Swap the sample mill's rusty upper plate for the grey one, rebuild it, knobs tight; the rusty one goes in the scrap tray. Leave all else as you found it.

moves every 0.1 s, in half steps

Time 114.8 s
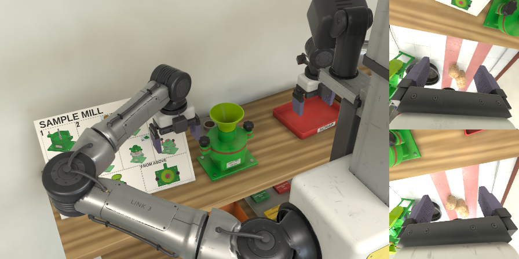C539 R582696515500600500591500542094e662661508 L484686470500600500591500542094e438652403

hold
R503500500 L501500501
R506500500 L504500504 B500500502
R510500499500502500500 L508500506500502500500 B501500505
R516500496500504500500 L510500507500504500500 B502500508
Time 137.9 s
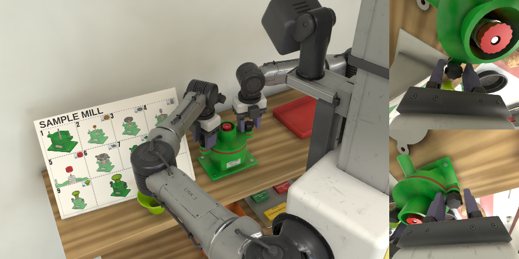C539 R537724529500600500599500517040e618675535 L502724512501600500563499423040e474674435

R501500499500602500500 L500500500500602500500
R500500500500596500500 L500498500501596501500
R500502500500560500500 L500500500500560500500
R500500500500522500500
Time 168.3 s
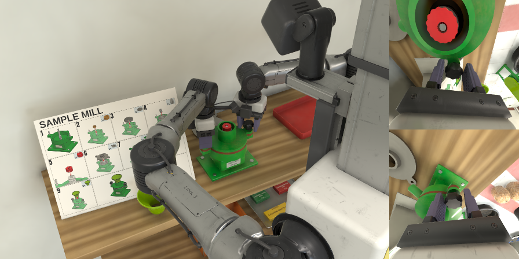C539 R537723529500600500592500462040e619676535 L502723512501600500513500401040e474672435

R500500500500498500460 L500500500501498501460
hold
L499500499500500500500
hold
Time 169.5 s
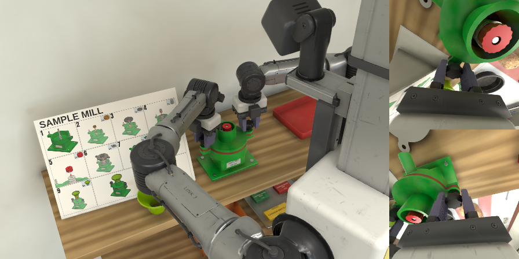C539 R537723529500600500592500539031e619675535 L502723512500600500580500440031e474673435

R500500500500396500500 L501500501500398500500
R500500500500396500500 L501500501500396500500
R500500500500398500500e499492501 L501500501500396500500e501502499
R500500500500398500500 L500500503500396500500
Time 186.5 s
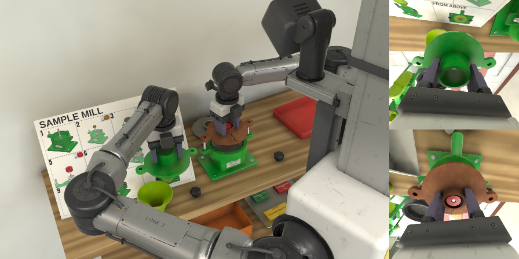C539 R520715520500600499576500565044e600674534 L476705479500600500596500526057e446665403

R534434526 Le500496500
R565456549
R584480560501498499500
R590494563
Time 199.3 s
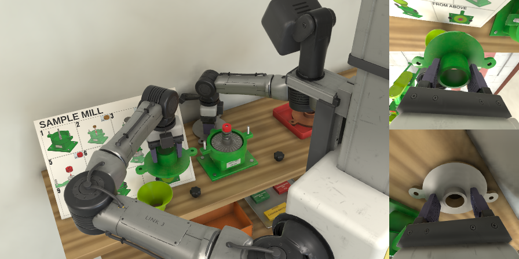C539 R507750563501600500513500599064e578689525 L476705479500600500596500526057e446665403

hold
hold
R499500501500500500460
R499500501500500500460
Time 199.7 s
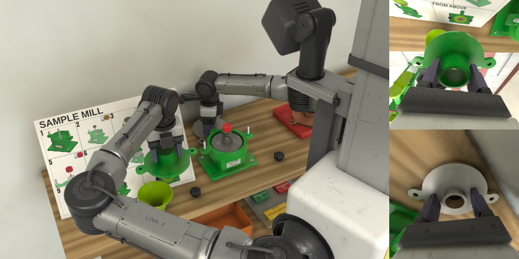C539 R507750563501600500513500599064e578689525 L476705479500600500596500526057e446665403

R500500500500500500460
Re503492503
R501500501500500500460
R499498501500500500460
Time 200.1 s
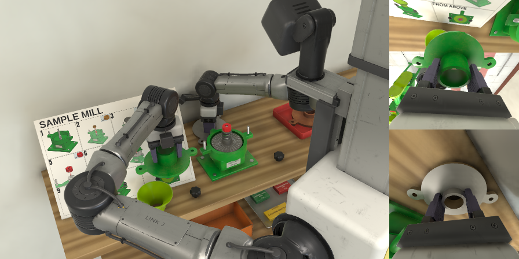C539 R507750563501600500513500599044e578688526 L476705479500600500596500526057e446665403

R499498499499500501490
R499498499499500501490
R497494500500504500490
R497482500500510500500
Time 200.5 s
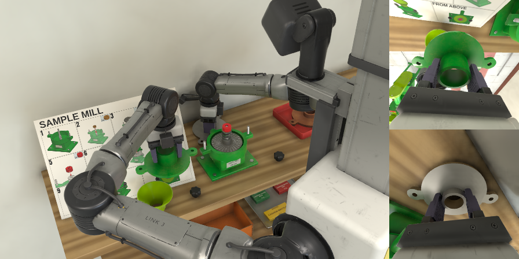C539 R507750563501600500515500599044e578688526 L476705479500600500596500526057e446665403

R499464501500524500500
R499444504500542500500
R499420504500552500500
R499402504501552501500
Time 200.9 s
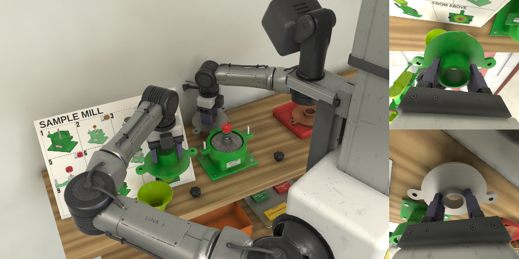C539 R507738562501600500545500589044e580684527 L476705479500600500596500526057e446665403

R499390504501546501500
R497386503500538500500e506446509
R499390496500528500500e506444509
R504400482500518500500e515452510
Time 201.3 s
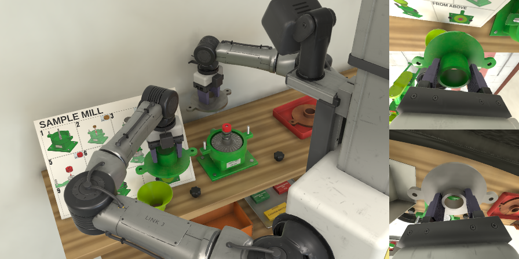C539 R507716562500600500567499574044e582674530 L475705479500600500596500526057e446665403

R512422461500510500500e531470512
R519452434499506501500e545488515
R524478415499506501500e548498515
R526494410500508500500e545502512
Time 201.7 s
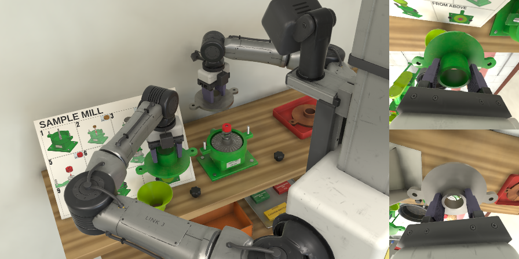C539 R512707547500600500571500570044e590670533 L476705479500600500596500526057e446665403

R526500410500508500500e540506509
R526502410499506499500e534508506
R524502415499506499500e523512503
R519500425499506501500e516508502
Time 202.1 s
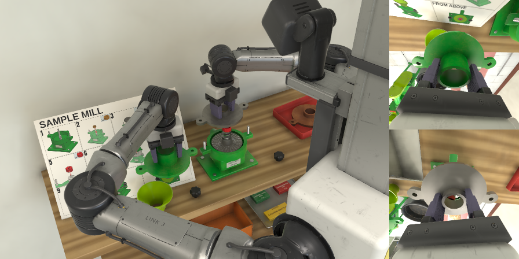C539 R517708528500600500575499566044e597672534 L476705479500600500596500526057e446665403

R516502442499504501500e513506502
R510500462e507500501
R504498479
R500494492500500500500
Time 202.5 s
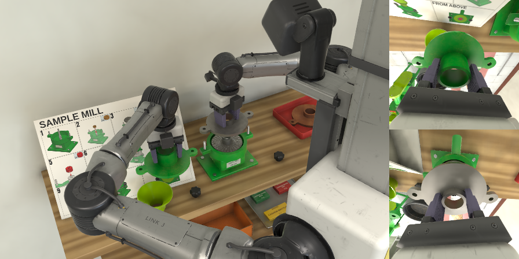C539 R520709520500600500576500565044e600673534 L476705479500600500596500526057e446665403

R499494499
hold
hold
R499502501
R499512501
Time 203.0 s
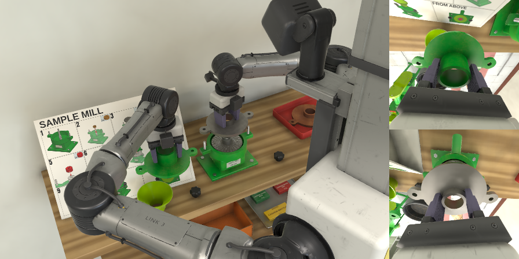C539 R520710520500600500576500565044e599673534 L476705479500600500596500526057e446665403

R500524500
R500530500
R500530503
R500522503
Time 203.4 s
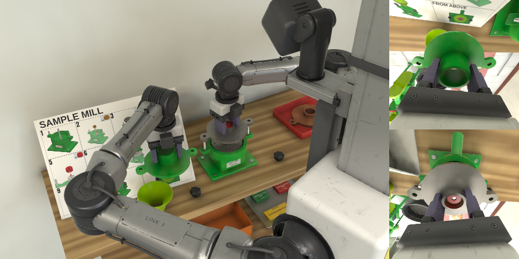C539 R520716520500600500576500565044e600677534 L476705479500600500596500526057e446665403

R499514501
R499508501
R499508501
R499508501
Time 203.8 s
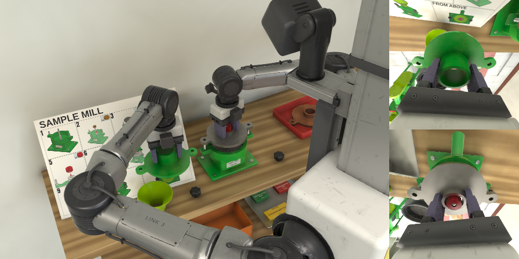C539 R520720520499600500576500565044e600678534 L476705479500600500596500526057e446665403

R500506500
hold
R500494500500500500500
hold
R499496501
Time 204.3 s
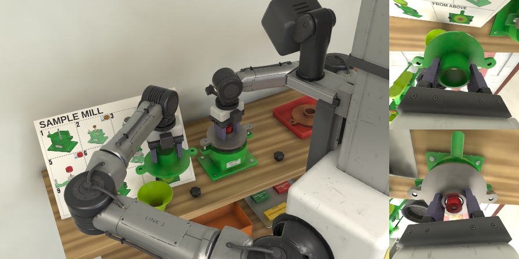C539 R520722520500600500576500564044e600679534 L476705479500600500596500526057e446665403

R499504501
R500514500
R500516500
R500514500
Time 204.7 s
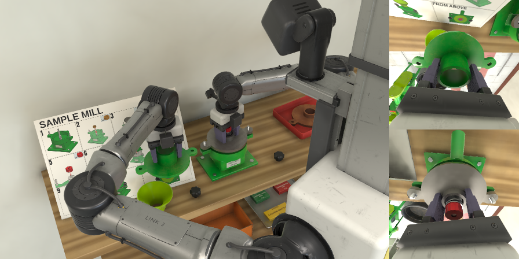C539 R520726520500600500576500564044e600681533 L476705479500600500596500526057e446665403

R499510501
R499506501
R500500500
hold
